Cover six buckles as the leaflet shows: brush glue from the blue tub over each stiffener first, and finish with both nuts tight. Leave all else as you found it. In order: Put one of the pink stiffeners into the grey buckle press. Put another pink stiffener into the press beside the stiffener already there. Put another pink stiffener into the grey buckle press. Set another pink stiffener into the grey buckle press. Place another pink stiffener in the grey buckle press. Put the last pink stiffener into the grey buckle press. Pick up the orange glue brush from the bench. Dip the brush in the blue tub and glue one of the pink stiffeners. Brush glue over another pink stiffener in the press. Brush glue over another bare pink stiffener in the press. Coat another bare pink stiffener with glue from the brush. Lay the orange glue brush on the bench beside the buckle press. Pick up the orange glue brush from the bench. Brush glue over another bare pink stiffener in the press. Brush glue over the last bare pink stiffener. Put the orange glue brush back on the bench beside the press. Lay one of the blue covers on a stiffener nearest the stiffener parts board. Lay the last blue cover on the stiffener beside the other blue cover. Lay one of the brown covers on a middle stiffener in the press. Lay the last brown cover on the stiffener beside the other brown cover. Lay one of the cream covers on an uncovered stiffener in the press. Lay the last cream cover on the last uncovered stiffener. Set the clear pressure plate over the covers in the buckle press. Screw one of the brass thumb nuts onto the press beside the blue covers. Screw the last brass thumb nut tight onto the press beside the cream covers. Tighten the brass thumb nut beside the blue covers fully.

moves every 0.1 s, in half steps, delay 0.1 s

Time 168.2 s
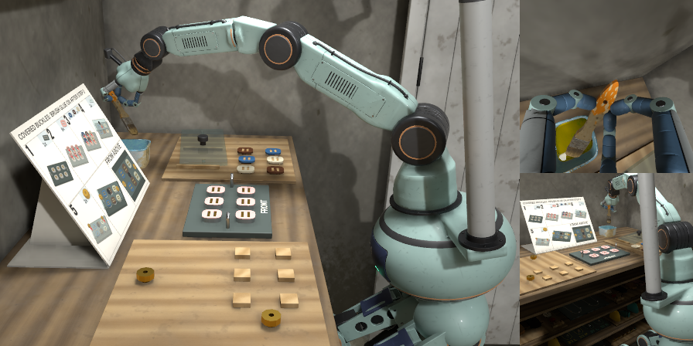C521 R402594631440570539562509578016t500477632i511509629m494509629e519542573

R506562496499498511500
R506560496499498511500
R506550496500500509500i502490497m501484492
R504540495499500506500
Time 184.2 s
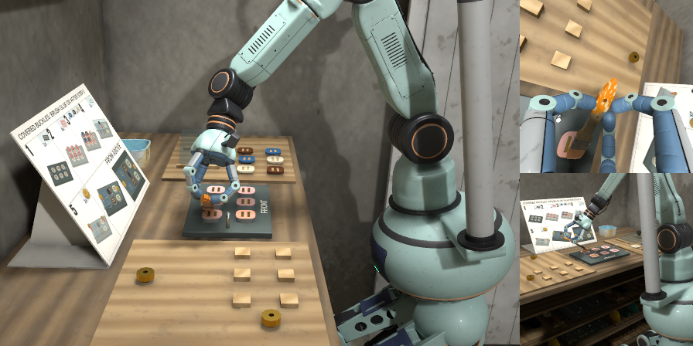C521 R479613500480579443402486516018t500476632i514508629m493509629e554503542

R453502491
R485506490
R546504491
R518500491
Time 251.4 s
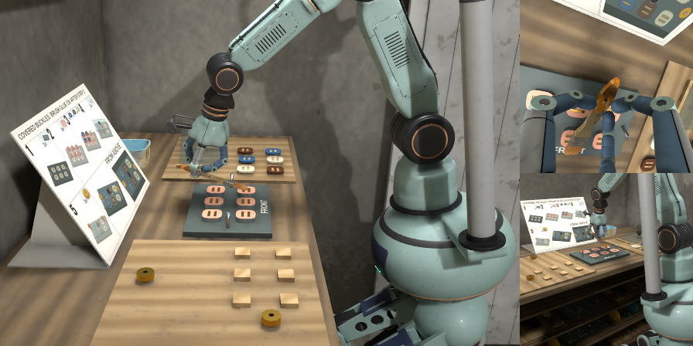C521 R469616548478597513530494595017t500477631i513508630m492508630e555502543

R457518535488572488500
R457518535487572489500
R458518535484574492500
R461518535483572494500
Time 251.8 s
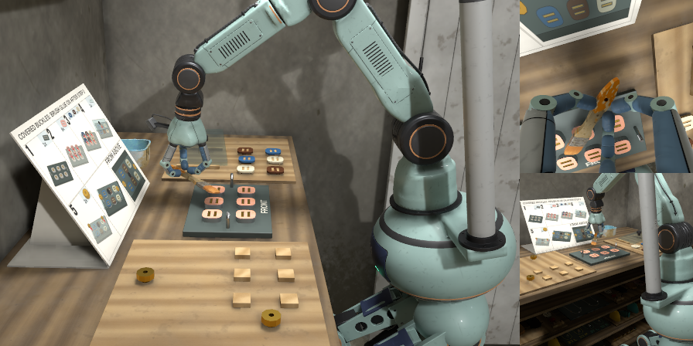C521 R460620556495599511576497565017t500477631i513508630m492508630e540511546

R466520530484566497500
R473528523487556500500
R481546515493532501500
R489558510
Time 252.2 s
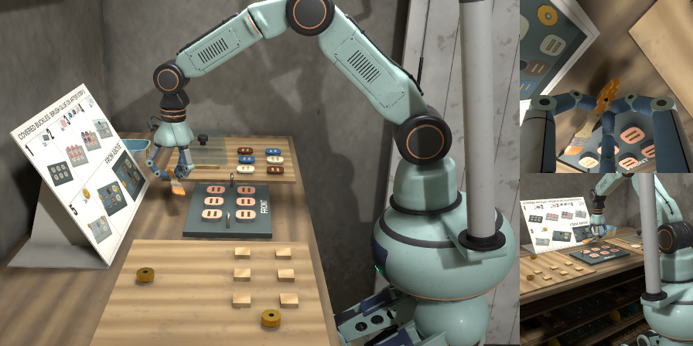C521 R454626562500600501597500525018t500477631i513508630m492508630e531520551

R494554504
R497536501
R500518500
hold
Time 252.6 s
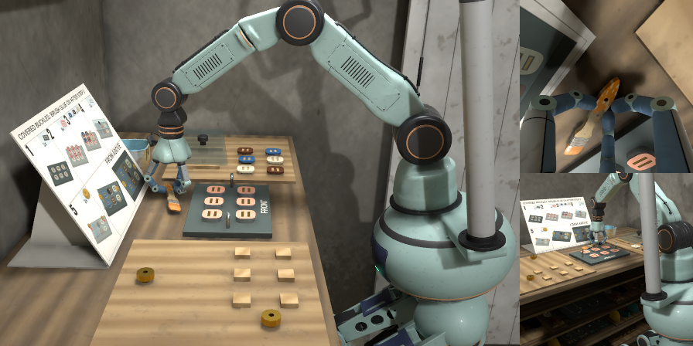C521 R453636563500600501597500524018t500477631i513508630m492508630e526526552

hold
Rt500514492i496491494m503487492
Rt500507497i498496498m502496497
Rt500499500i501500500m499500500
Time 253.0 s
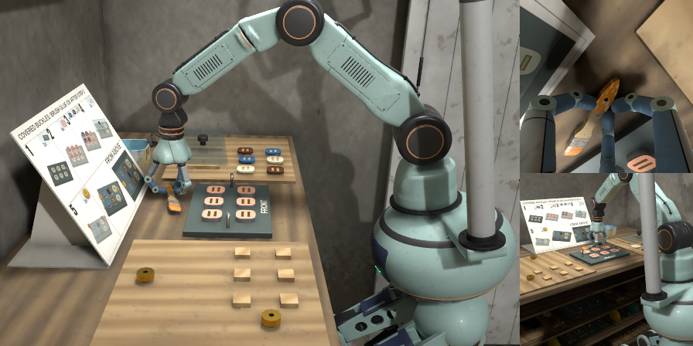C521 R453636563500600501597500524018t500477631i513508630m492508630e526526552

Rt500497500i502501500m498501500
Rt500495500i504502500m496502500
Rt500491501i512506501m483508501
Rt500491503i512506502m482508502
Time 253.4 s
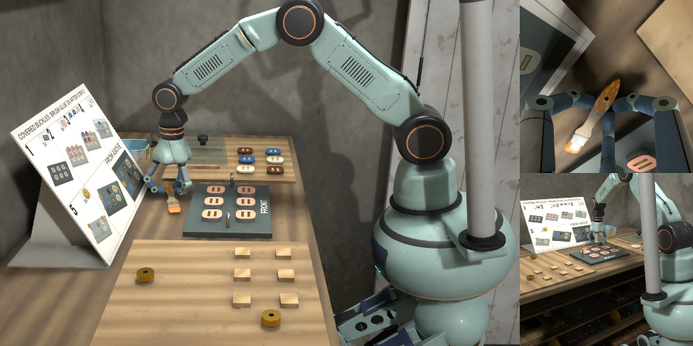C521 R453636563500600501597500524024t500473632i516510630m489510630e526526552

Rt500496501i510505502m485505502
Ri505503502
Rm497500501
Ri502501501
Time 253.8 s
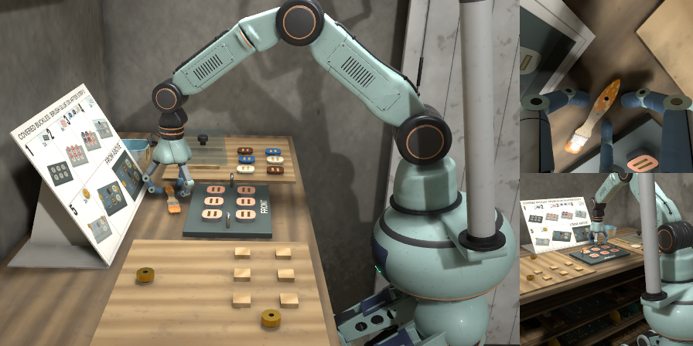C521 R453636563500600501597500524048t500467633i527516632m473516632e526526552

R500488500
R500468500
R506446505
R516430512
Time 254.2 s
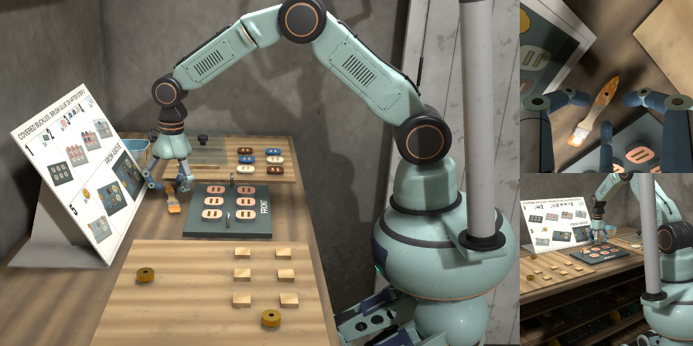C521 R453631563500600501597500524049t500467633i528517633m472516633e527524552

R533432525
R549442537
R553454541
R548464539
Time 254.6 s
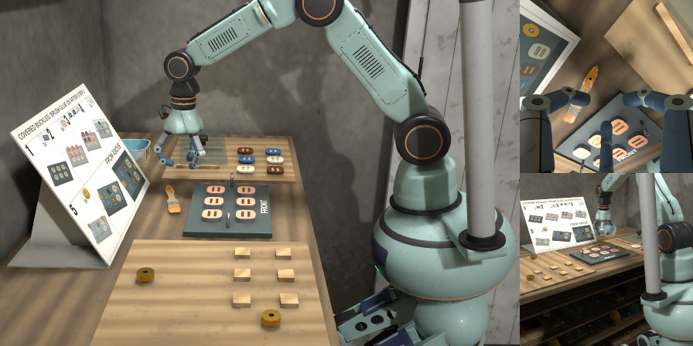C521 R461617569499600501597500524049t500467633i528517633m472516633e536515553

R535474528
R524482518
R514490511
R506496505
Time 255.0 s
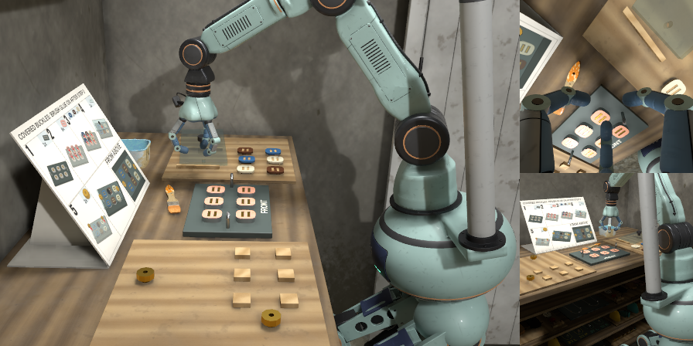C521 R468612575499600501597500524049t500467633i528517633m472516633e543510554

hold
hold
R498500499498500499500
Rt500498503i502501503m497502503
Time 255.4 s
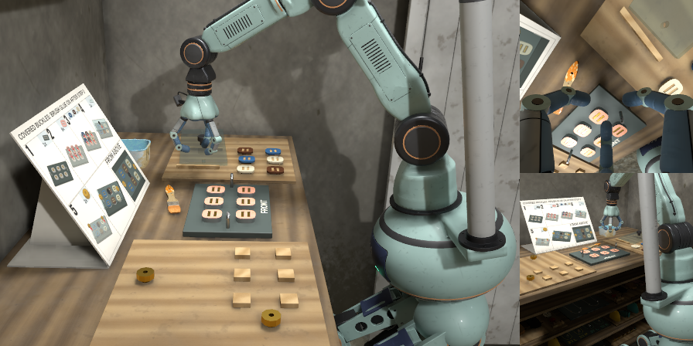C521 R468612575500600501597500524049t500467633i528517633m472516633e544509554

Rt500488509i512507510m487507510
Rt500472515i528516515m472516515
Rt500460512i537521511m463521511
Rt500463505i527515505m473516505
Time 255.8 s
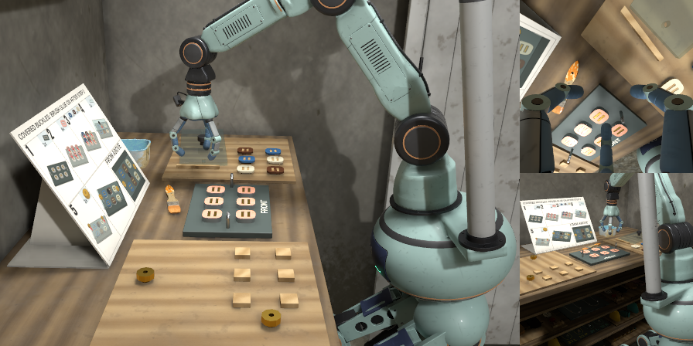C521 R468612575500600500597500524090t500448646i547527646m453527646e544510554

Rt500477499i517510499m482510499
hold
Ri504502499
Rt500500499i500500499m500500499
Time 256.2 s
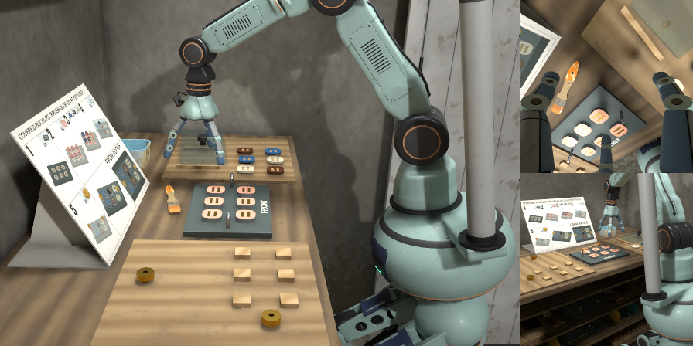C521 R468612575500600500597500524142t500418647i570541647m429540647e544510554

R507500512500492500500t500513500i490494500m511494500
R521502530500478500500
R537504553502464501500t500511500i491494500m510495500
R548504574502450501500t500506499i491495499m509495499
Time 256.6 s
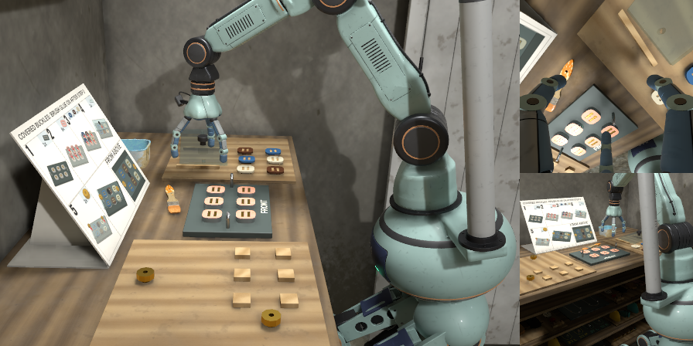C521 R471612580500600500594500535125t500430647i561535647m439535647e545509555

R554504586500442500500t500505499i491495499m509495499
R558504588500440500500t500505500i491495500m510494500
R558504588502440501500t500506500i490494500m511494500
R558504588502438501500t500507500i489494500m511494500
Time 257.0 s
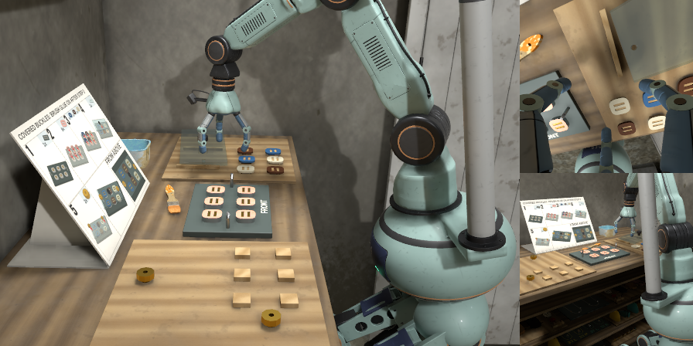C521 R483613598499600500571500571105t500436647i551530647m449529646e549507560

R553506579503436499500t500508500i490494500m510494500
R546510571503434499500t500508500i490494500m510494500
R537520558503450499500t500509500i490494500m510494500
R529536545503476499500t500509500i496498500m504497500
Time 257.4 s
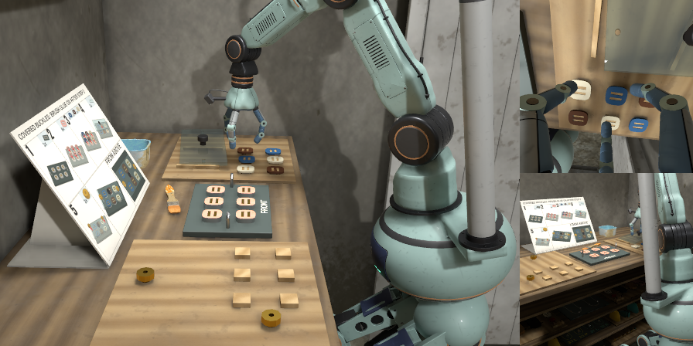C521 R494615615499600500531500595080t500446647i539523647m462522647e552506565

R519542529t500509500i496498500m504497500
R509538513500500500500t500512500i497498500
R501524503t500502499i495497499m505497499
Rt500510498i484491496m515492496
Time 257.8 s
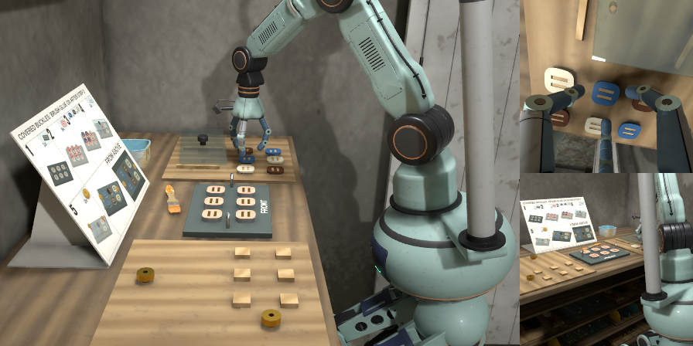C521 R498623620500600500526500597064t500458647i534520647m466519647e550509570

Rt500504499i496498499m504498499
R501500498t500513498i489493497m511494497
Rt500500501i507504502m492505502
R500510500i507504502
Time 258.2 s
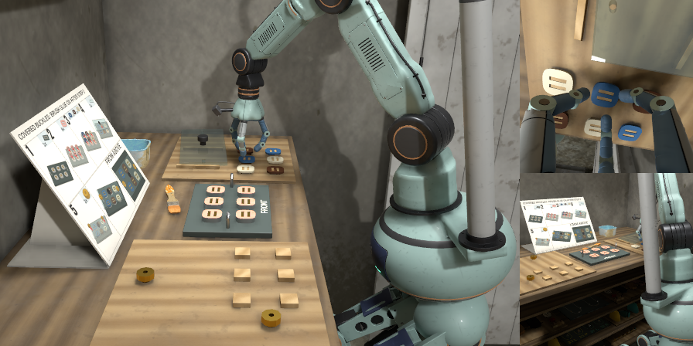C521 R498623620499600501526499597043t500467645i524514644m476514644e550509570

R500526500
R500532500m496502501
R501528498
R501518498
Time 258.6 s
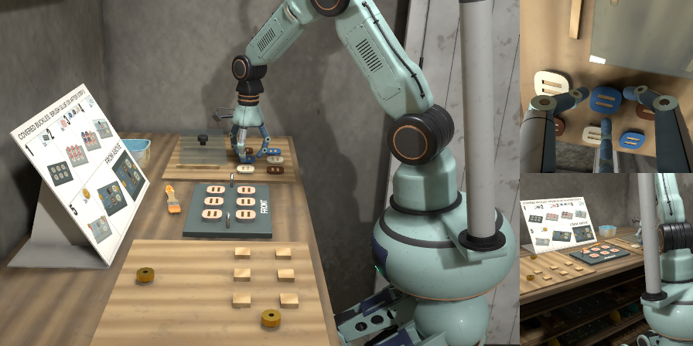C521 R498628620500600501526500597058t500463646i532518647m468519646e548511572

R500508500
R500502500501500498500
hold
R500500500500500500500
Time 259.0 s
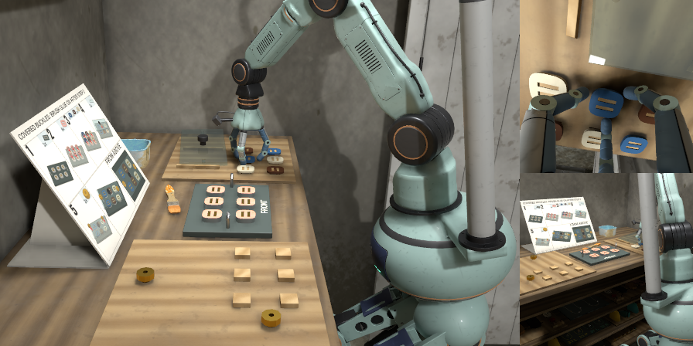C521 R498630620500600501526499597058t500463646i532518647m467519647e547512572

hold
Ri499500500m501500500
Rt500504500i496498500m504498500
R499498502
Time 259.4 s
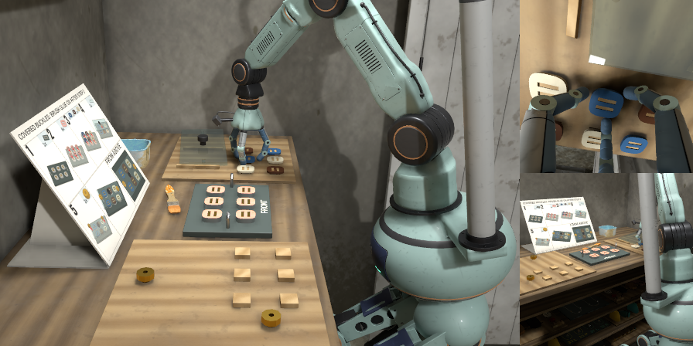C521 R498630620500600501526499597058t500463646i532518647m468519647e547512572

Rt500504500i496497500m504497500
R499500502t500504500i496497500m504497500
Rt500504500i496497500m504497500
Rt500501500i497499499m503499499
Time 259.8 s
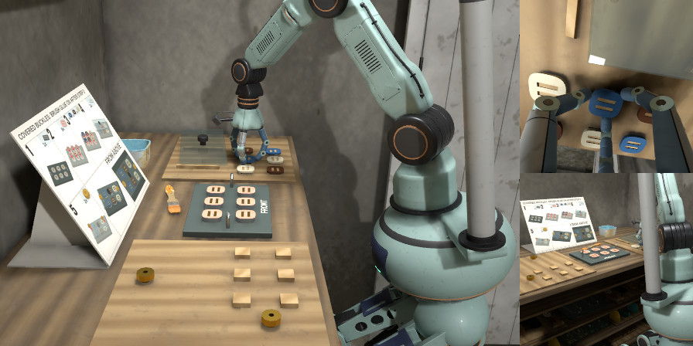C521 R498630620500600501526499597049t500467647i528516647m471516647e547512572

Rt500505498i492496497m508496497
Rt500509497i488493495m512493495
R500498500t500510497m512493496
R500494500i488493496
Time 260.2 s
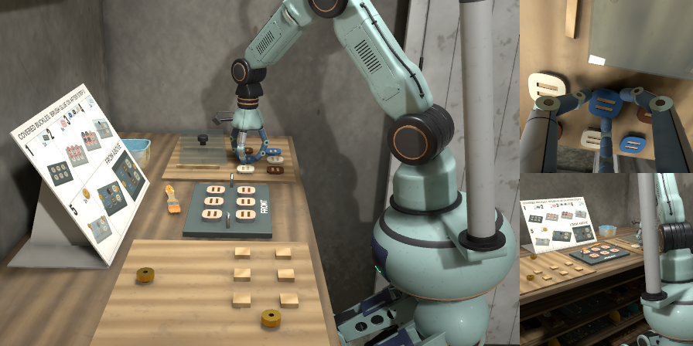C521 R498630620500600501526499597047t500468646i527515646m473515646e547512573

R500488500m512494496
R500482500
R500468500
R501452498
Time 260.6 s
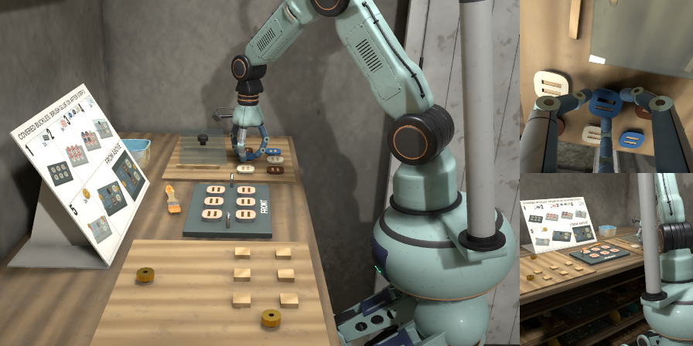C521 R498627620500600501526499597047t500468646i527515646m473516646e548511572

R498444481
R493444454
R486460427
R484482408
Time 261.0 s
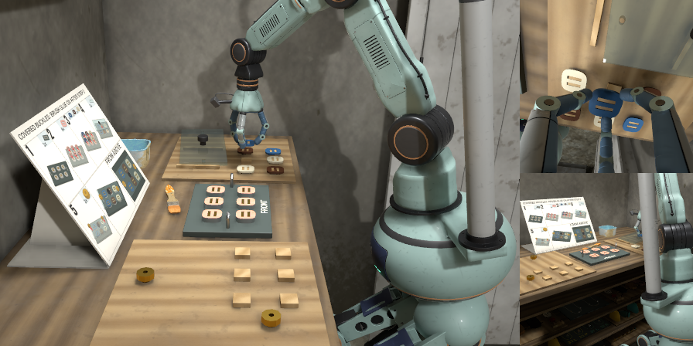C521 R497615614500600501526499597047t500468646i527515646m473516646e553506566

R482496398
R482500398
R482500398
R482502398
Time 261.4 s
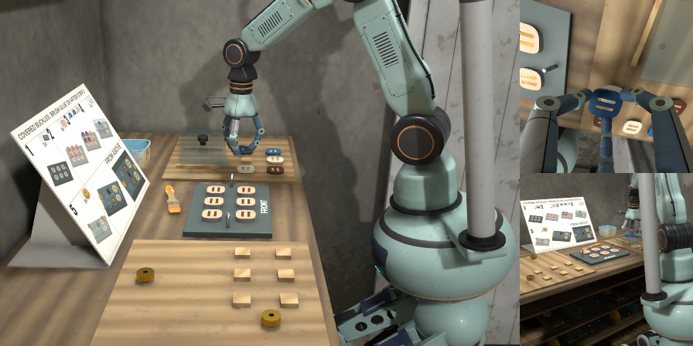C521 R493614591500600502526498597047t500468646i527515646m473516646e556502557

R481502397
R480500399
R482498400
R482500398
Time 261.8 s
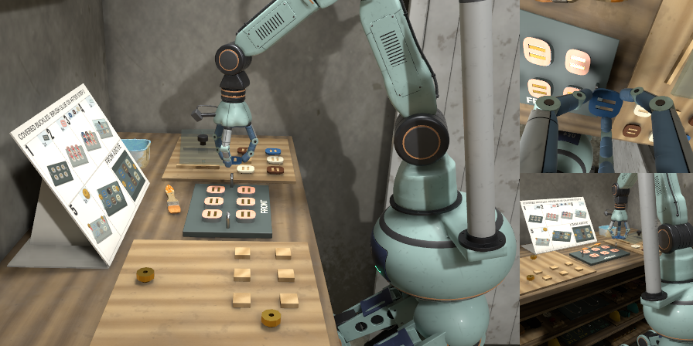C521 R489614569500600502526498597047t500468646i527515646m473516646e558501550

R482502398498500499500
R482500398
R482500400
R481500397
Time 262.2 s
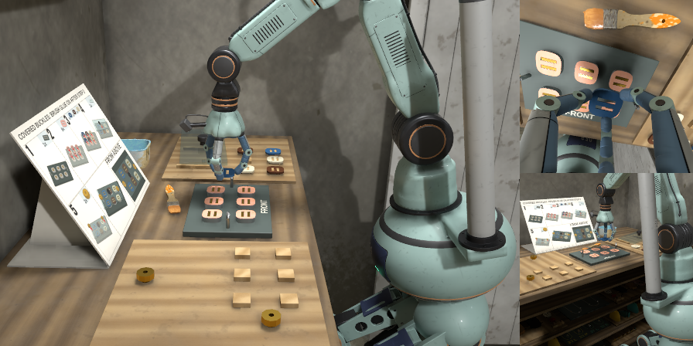C521 R485614547500600502526498597047t500468646i527515646m473516646e557501545

R482504400
R482510403
R486528427
R491548458
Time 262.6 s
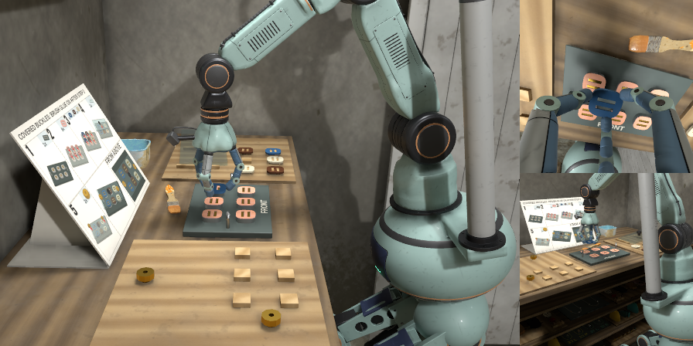C521 R481616525500600502525498597047t500468646i527515646m473516646e553504540

R497552483
R500542496
R500526500
hold
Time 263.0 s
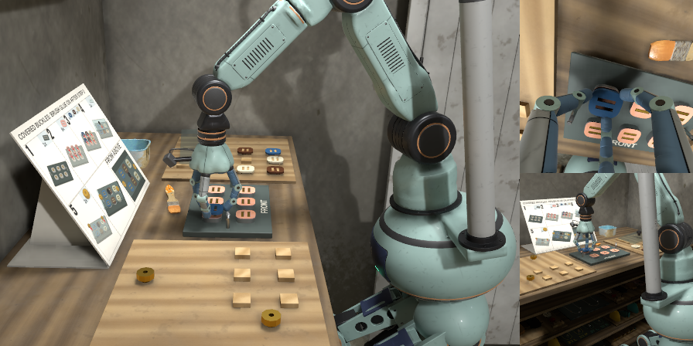C521 R480626521500600501525499597047t500468646i527515646m473516646e547507537

Rm511493496
hold
hold
R500502500498500499500
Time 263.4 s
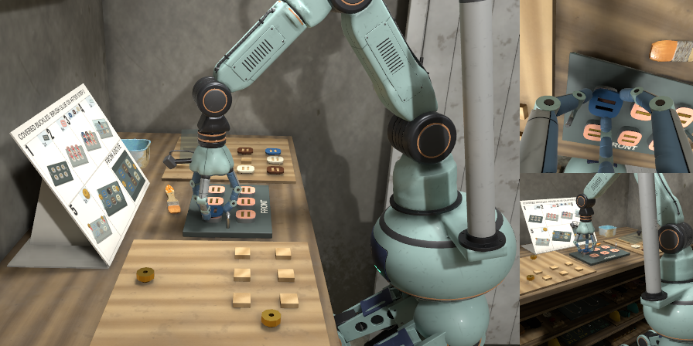C521 R480626521500600501525499597047t500468646i527515646m472515646e546508537

R498504499
R497506501498498499500
R498508499
R500508500
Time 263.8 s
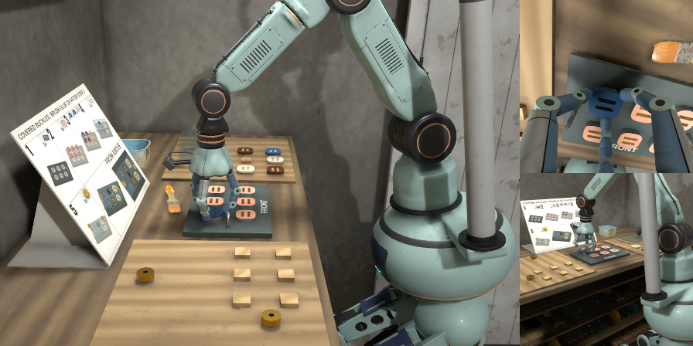C521 R480627521500600500525500597047t500468646i527515646m472515646e545508537

hold
hold
hold
R500494500
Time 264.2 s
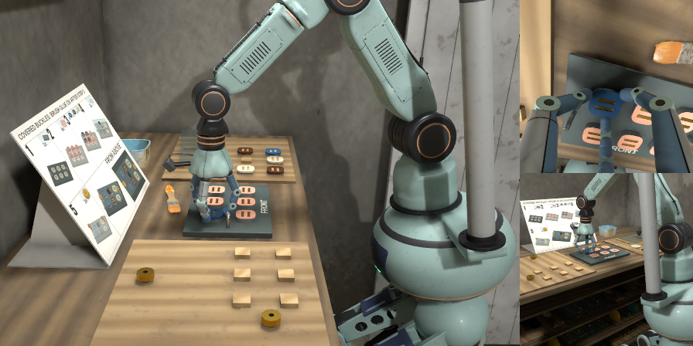C521 R480628521500600500525500597047t500468646i527515646m472515646e545509537

R500490500
R500492500
hold
hold
